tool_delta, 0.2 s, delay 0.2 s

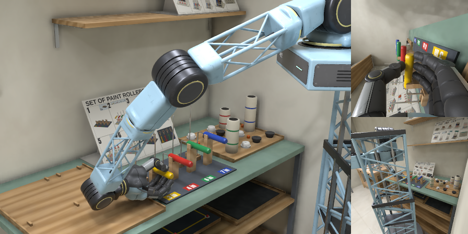R -35 668 1360, 70 12 70, -8 99 -9, 18, tips 0 -22 175, 30 18 178, 0 19 178, -30 19 178. Base. Camera 750, 0 32 95, 100 -1 0

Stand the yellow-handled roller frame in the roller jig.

R500500500500500500505t500496500i500504500m500504500r500504500 B500500500
